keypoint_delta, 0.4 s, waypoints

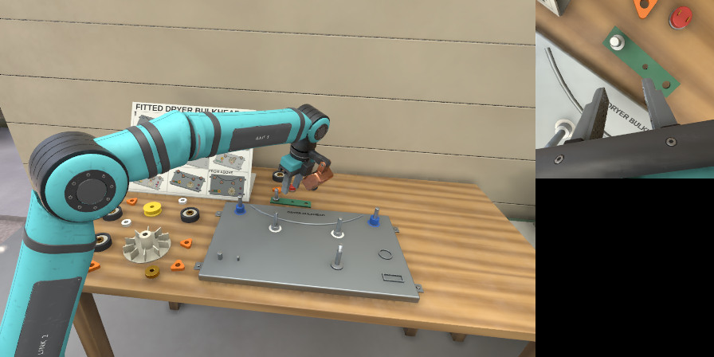R 90 511 834, -14 98 15, 73 0 69, 40. Camera 595, 2 50 86, 100 -4 0

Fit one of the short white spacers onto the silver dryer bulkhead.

R336498513515504484515504484
